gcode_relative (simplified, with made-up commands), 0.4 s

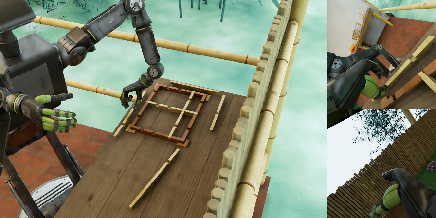R 449 -25 1297, 49 86 -11, 87 -47 15, 96, tips 15 -12 123, 21 106 124, 4 106 125, -13 107 122, -28 104 102. L 140 408 838, 17 -39 -91, 91 40 -1, 25, tips 15 -27 124, 24 -67 125, 6 -67 125, -10 -40 66, -21 -39 59. Base. Camera 1230 -379 1998, -55 50 -66, 69 72 -3

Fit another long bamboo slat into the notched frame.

T2 G91 G1 X4.1 Y-3.7 Z-12.1 A0.5 B0.1 C0.5 S25.1
